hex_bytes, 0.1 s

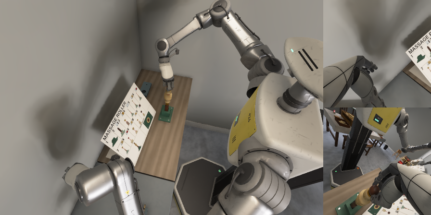R 68 689 679, 1 100 1, 22 1 -97, 21, tips 15 30 134, 26 69 136, 7 65 135, -11 47 60. L -243 642 144, 0 100 0, 92 0 -40, 104, tips 9 10 133, 25 -112 135, 7 -113 135, -11 -113 131. Base. Camera 982, 3 80 60, 100 -4 0

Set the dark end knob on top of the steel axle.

7FF7F68017FF80AABEF10800800800800800800800800800800800800800800800800800800000800800800800800800800800800800800800800800800
